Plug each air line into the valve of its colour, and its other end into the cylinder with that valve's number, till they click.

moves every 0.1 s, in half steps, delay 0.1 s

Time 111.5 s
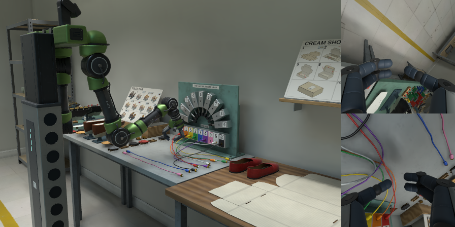C509 R502614699473593525404473494023t500479630i512519631m488519631e434593643 L277602818460588526416454529023t500520630i512481630m488481630e339596724

R363516532506456495500
R365516531505456494500
R363516529505456494500
R363518529505454494500
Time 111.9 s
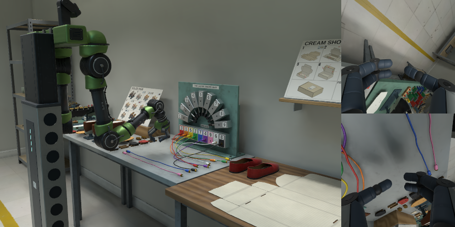C509 R480616705470593520407477470023t500479630i512519631m488519631e421596637 L276602818460588526416454529023t500520630i512481630m488481630e339596724

R363518529505454496500
R363520529505456496500
R368518529505458496500
R378520526505460496500
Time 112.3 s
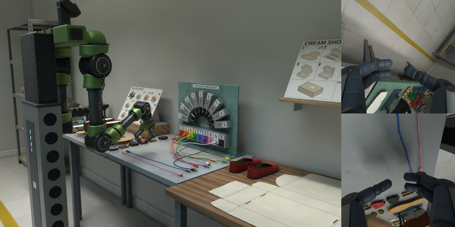C509 R459619710469594515417481447023t500479630i512519631m488519631e412596629 L276602818460588526416454529023t500520630i512481630m488481630e339596724

R410526518505466496500
R441534508503474498500
R471532501504484499500
R489524498503492500500
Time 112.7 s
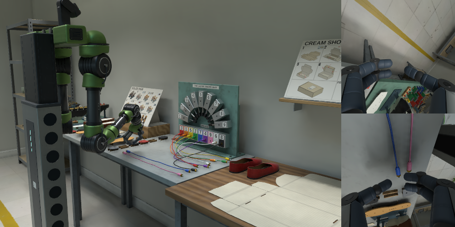C509 R442624713469595510429484431023t500479630i512519631m488519631e409596622 L276602818461588526416454529023t500520630i512481630m488481630e339596724

hold
hold
hold
hold
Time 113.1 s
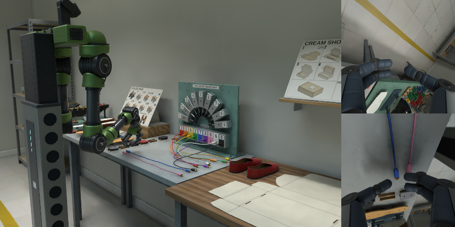C509 R441626713469594510431485429023t500479630i512519631m488519631e409596621 L276602818461588526416454529023t500520630i512481630m488481630e339596724

R493514507
R487528517500502500500
R485538521
R487542519502504499500
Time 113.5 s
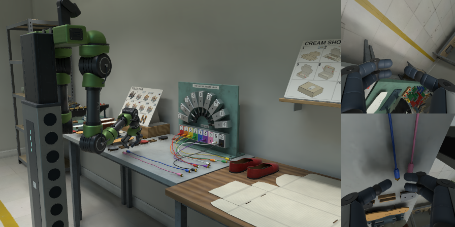C509 R440630715469594510431485429023t500479630i512519631m488519631e409596622 L276602818461588526416454529023t500520630i512481630m488481630e339596724

R493538510
R496530505
R502518503
R507508507500500500500
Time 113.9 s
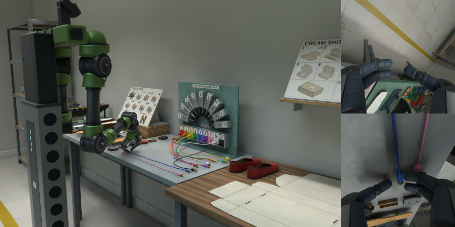C509 R439635717469594511430485430023t500479630i512519631m488519631e409596621 L276602818461588526416454529023t500520630i512481630m488481630e339596724

R511502509
R514500509
R513500501
R510500490
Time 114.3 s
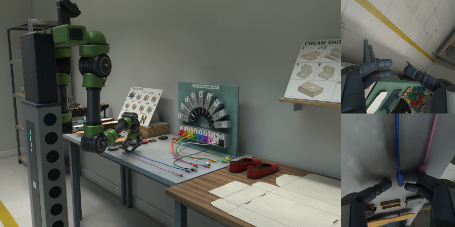C509 R441635719469594511430485430022t500480630i512519631m488519631e410596623 L276602818461588526416454529023t500520630i512481630m488481630e339596724

R509504486
R508508487
R506508491
hold
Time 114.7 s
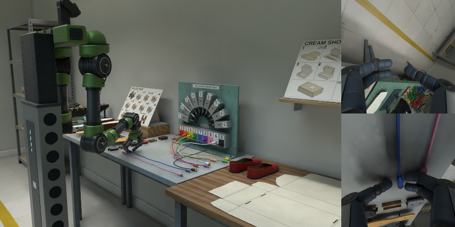C509 R442636717469594511430486430021t500481629i512519631m488519631e410596623 L276602818461588526416454529023t500520630i512481630m488481630e339596724

hold
hold
R501506494t500503501i500495500m500495500
R501508494
Rt500503501i500495500m500495500
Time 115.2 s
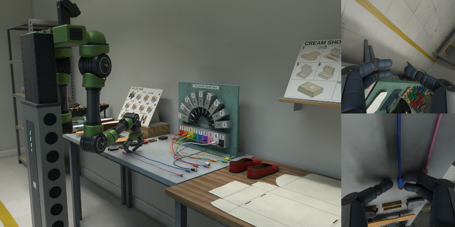C509 R442636717470595511430486430017t500483628i512517631m488517631e409596622 L276602818461588526416454529023t500520630i512481630m488481630e339596724

R499504496t500503502i500495500
Rt500503502i500495500m500501500
R498506497t500503501i500495500m500501500
R498506497t500499501i500499500m500499500
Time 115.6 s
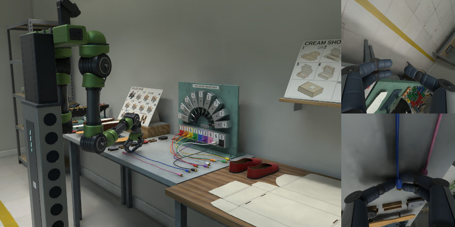C509 R443636717469595511430486430009t500487629i512512631m488515631e409596622 L276602818461588526416454529023t500520630i512481630m488481630e339596724

R498504497t500509494i500492495m500491495
Rt500518485i500485490m500483490
R499500498t500524478i500479486m500478486
R500492497t500522481m500479486
